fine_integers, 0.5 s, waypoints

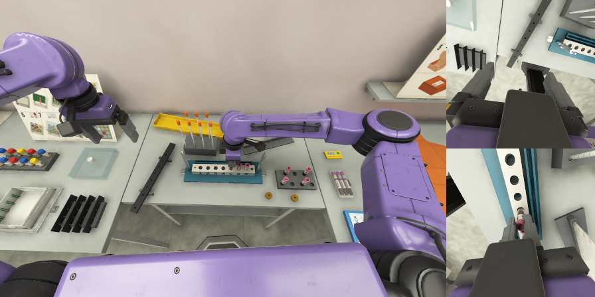R 429 -52 97, 0 0 -100, 100 -8 0, 17. L 415 284 290, 0 0 -100, 0 -100 0, 94. Base. Head -3 56. Camera 121 -3 649, 56 -3 -83, -5 -100 0
42851,-5157,9741,23091,21302,36,1680,41478,28363,29043,31414,10,-1,9400,0,0,0,-477,9793

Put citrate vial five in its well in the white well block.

42853,-5137,8406,23094,21305,40,1188,41454,28355,29062,31418,19,6,9400,2,0,-1,-474,9776
